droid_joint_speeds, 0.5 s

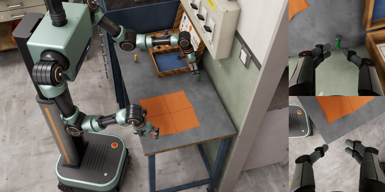R joints 6 2 114 15 -106 4, 479 -198 944, 23 21 -95, 97 0 23, 43, tips 0 -31 145, 12 29 146, -12 29 146. L joints 32 14 66 15 -77 -91, 665 347 899, 37 -2 -93, -7 100 -5, 30, tips 0 24 145, 12 -23 146, -12 -23 146. Torso joints 799. Base. Camera 667 -1050 2267, -15 63 -76, 98 20 -3

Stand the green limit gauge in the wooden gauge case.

[0.00, 0.00, 0.00, 0.00, 0.00, 0.00, 0.66, 0.000, 0.000, 0.000, 0.000, 0.000, 0.000, 0.000, 0.000, 0.000, 0.04, 0.00, -0.11, 0.01, 0.06, -0.04, 0.78, 0.000, -0.004, 0.000, 0.000, 0.006, 0.000, 0.000, 0.004, 0.000, 0.000, 0.000, 0.000, 0.000]
